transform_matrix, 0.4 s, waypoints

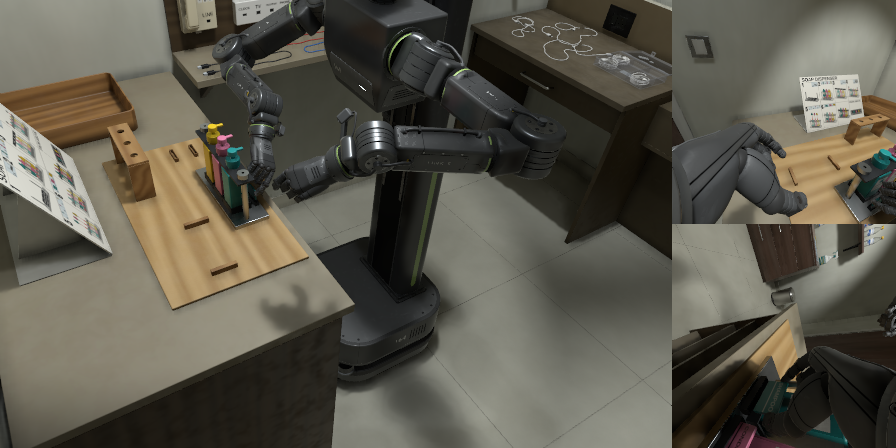R 416 36 863, 57 2 -82, -3 100 0, 26, tips 13 13 104, 13 65 105, 5 38 54, -8 35 49, -18 34 44. L 440 295 1058, 0 -66 -75, -100 0 0, 31, tips 13 -9 105, 13 -70 106, 5 -36 62, -8 -34 56, -17 -33 50. Base. Camera 818 1045 1698, -41 -63 -66, -86 51 4
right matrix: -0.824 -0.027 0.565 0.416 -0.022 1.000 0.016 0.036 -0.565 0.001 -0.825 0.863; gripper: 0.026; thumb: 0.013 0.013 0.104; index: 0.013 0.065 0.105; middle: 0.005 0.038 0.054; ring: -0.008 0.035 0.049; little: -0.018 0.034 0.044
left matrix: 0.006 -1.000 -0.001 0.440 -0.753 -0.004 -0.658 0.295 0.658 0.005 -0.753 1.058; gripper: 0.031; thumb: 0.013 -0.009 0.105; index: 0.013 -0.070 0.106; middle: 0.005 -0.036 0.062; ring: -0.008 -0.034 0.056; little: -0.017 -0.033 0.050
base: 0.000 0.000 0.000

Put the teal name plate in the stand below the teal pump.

right matrix: -0.813 -0.028 0.582 0.414 -0.014 1.000 0.028 0.035 -0.583 0.014 -0.813 0.860; gripper: 0.011; thumb: 0.013 0.021 0.103; index: 0.013 0.058 0.105; ring: -0.008 0.034 0.049
left matrix: 0.006 -1.000 -0.001 0.440 -0.754 -0.004 -0.657 0.295 0.657 0.005 -0.754 1.058; middle: 0.005 -0.037 0.062; little: -0.018 -0.033 0.049
